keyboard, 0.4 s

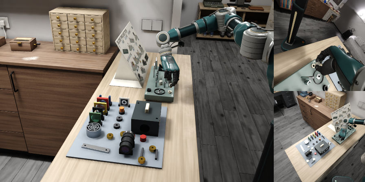R 188 597 1156, -1 100 -1, 37 -1 -93, 9, tips 15 34 124, 23 56 125, 6 61 125, -10 43 56, -22 41 51. Base. Camera 695, 1 49 87, 100 -2 0

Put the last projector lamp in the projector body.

> f8 x9
